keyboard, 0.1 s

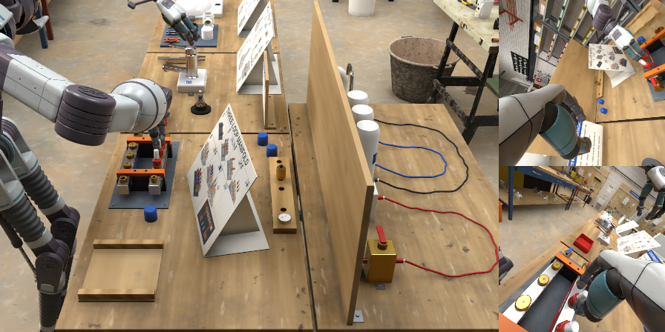R -299 1055 1695, 1 100 0, -7 0 100, 24, tips 21 36 153, 30 80 154, 6 81 155. L -218 845 2076, 44 89 14, -55 15 82, 36, tips 21 -30 153, 30 -86 154, 6 -86 154. Base. Camera 1185, 0 56 83, 100 -1 0

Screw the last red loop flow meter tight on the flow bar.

R> f1 w1 q7
